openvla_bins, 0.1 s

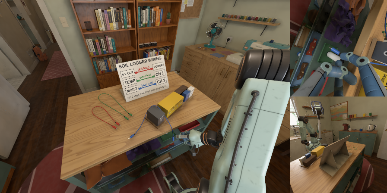R 211 259 674, -61 26 75, -24 -96 14, 20, tips 0 28 102, 11 6 147, -11 6 147. Base. Camera 1413, 0 -75 -66

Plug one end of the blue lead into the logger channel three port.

127 128 128 128 128 128 36 128 128 128 128 128 128 128 128 128 128 128 128
